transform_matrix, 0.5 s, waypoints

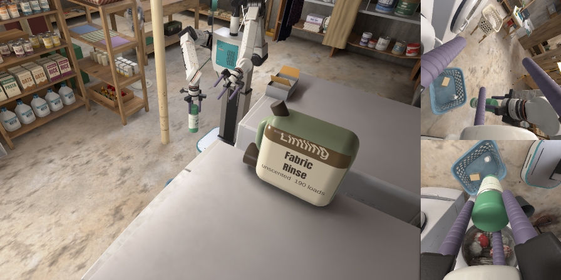R 677 120 1094, 0 1 -100, -56 -83 -1, 61. L 688 327 1303, 91 -3 -41, 34 -51 79, 116. Camera 1839 1032 2111, -63 -42 -65, -59 81 5
right matrix: 0.829 -0.559 0.004 0.677 -0.559 -0.829 0.007 0.120 0.000 -0.008 -1.000 1.094; gripper: 0.061
left matrix: 0.229 0.344 0.911 0.688 0.862 -0.506 -0.026 0.327 0.452 0.791 -0.413 1.303; gripper: 0.116

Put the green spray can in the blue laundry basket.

right matrix: 0.724 -0.690 0.002 0.663 -0.690 -0.724 0.002 0.150 0.000 -0.002 -1.000 1.021; gripper: 0.052
left matrix: 0.225 0.348 0.910 0.688 0.861 -0.508 -0.019 0.327 0.456 0.788 -0.414 1.304
